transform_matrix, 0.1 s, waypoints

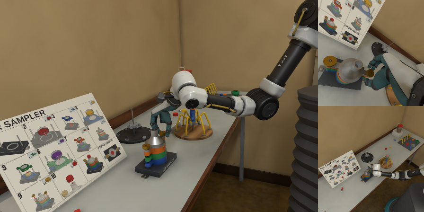R 486 -418 110, 0 0 -100, 43 -90 0, 33, tips 16 23 124, 24 70 125, 6 71 126, -10 41 65, -22 40 58. Base. Camera 796 370 461, -35 -90 -28, -92 38 -7
matrix: 0.905 0.426 -0.004 0.486 0.426 -0.905 0.001 -0.418 -0.003 -0.002 -1.000 0.110; gripper: 0.033; thumb: 0.016 0.023 0.124; index: 0.024 0.070 0.125; middle: 0.006 0.071 0.126; ring: -0.010 0.041 0.065; little: -0.022 0.040 0.058
base: 0.000 0.000 0.000

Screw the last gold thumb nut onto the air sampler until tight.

matrix: 0.664 0.748 -0.005 0.483 0.748 -0.664 0.001 -0.420 -0.003 -0.005 -1.000 0.110; gripper: 0.032; thumb: 0.015 0.024 0.124; middle: 0.006 0.070 0.125; ring: -0.010 0.041 0.066
base: 0.000 0.000 -0.001
